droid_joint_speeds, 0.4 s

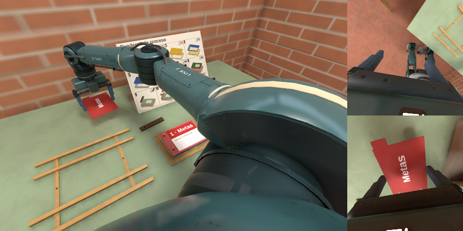R joints 88 24 -92 37 -89 86 -151, 638 -287 70, 0 0 -100, -26 -96 0, 109. L joints -9 121 42 119 -48 98 -133, 304 284 322, 0 0 -100, 0 -100 0, 110. Torso joints 352. Base. Head -54 43. Camera 78 -67 466, 43 -59 -68, -81 -59 0

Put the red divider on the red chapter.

[0.04, 0.00, 0.01, 0.01, 0.00, 0.04, 0.00, 0.06, 0.00, 0.00, 0.00, 0.00, 0.00, 0.00, 0.00, 0.00, 0.000, 0.000, 0.000, 0.000, 0.00, 0.00]
